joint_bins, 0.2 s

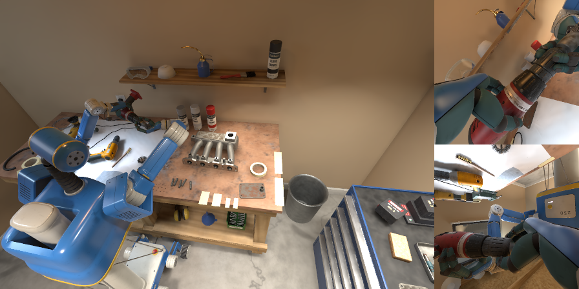R joints 106 50 -125 78 -132 -88 105, 580 -11 307, 14 83 54, -80 41 -43, 24, tips 14 27 124, 21 69 125, 5 63 123. L joints 63 32 -14 106 40 -96 15, 641 99 303, 34 1 -94, -84 45 -30, 54, tips 17 -13 124, 22 -81 126, 5 -82 126. Torso joints 598. Base. Camera -309 -722 1064, 69 18 -70, 19 -98 -7

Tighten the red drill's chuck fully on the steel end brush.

128 128 128 128 128 128 128 0 130 142 117 128 117 120 128 122 125 128 128 128 128 128 128 128 104 128 128 128 128 128 128 128 128 128 128 128 128 128
